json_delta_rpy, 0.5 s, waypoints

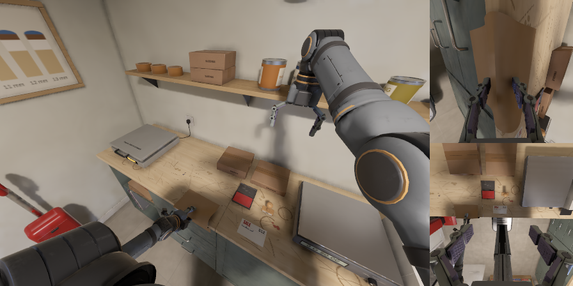R 605 31 515, 0 0 -100, 0 -100 0, 106. L 404 350 -3, 71 0 -70, 70 0 71, 45. Camera 129 46 764, 69 40 -60, 50 -87 0

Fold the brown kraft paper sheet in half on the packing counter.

{"right": {"position": {"x": 0.3, "y": -0.2, "z": 0.2}, "rotation": {"roll": 0.1, "pitch": -0.1, "yaw": 0.0}}, "left": {"position": {"x": 4.3, "y": 0.4, "z": -6.0}, "rotation": {"roll": 0.0, "pitch": 0.4, "yaw": -0.2}, "grip": 0.52}}
